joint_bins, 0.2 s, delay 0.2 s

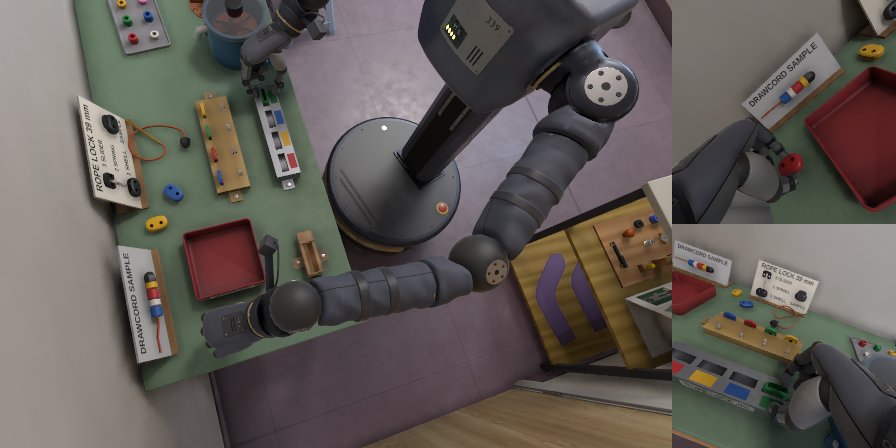R joints 49 63 -62 139 -148 78 -82, 455 -183 44, 15 33 -93, 94 -33 4, 19, tips 15 22 124, 15 69 125, 6 43 73, -10 41 66, -21 39 59. L joints 69 24 -55 55 57 -61 2, 752 196 33, 3 1 -100, -94 34 -2, 10, tips 15 -29 125, 15 -64 126, 7 -44 69, -10 -40 61, -21 -39 55. Torso joints 636. Base. Camera 708 272 812, -28 -16 -95, -82 55 15

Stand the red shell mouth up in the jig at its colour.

142 123 138 119 164 131 121 43 128 129 128 128 128 128 128 128 128 128 128 128 128 128 128 121 142 128 175 105 123 160 0 128 128 128 128 128 128 128 128 126 128 127 128 128 127 126 128 128 128 128
